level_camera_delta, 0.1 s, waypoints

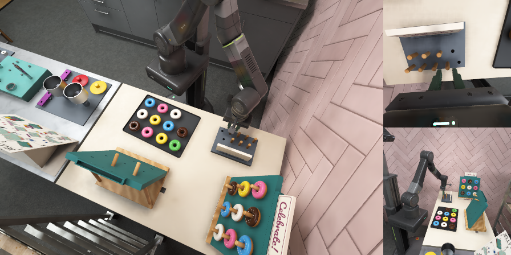R 186 791 358, 1 100 0, -93 1 37, 26. Base. Camera 888, -1 91 41, 100 1 0

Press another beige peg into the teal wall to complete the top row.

R499503500499500499500 B500500500
